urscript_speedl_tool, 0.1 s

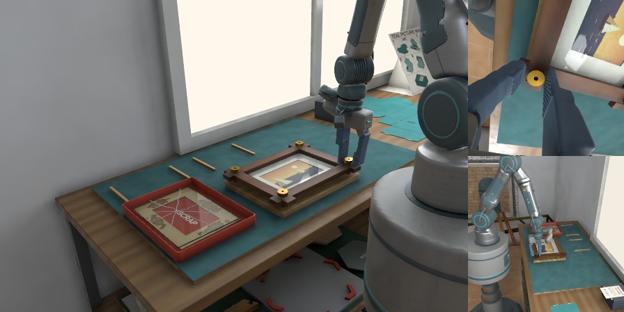R 279 484 1045, -3 100 4, -63 -6 77, 32. Base. Camera 557, -2 40 91, 100 6 0

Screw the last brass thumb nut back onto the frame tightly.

speedl(in_tool([0.029, -0.002, 0.000, 0.01, 0.12, -2.15]), a=5)
rq_move(164)
set_base([0.000, 0.000, 0.00])
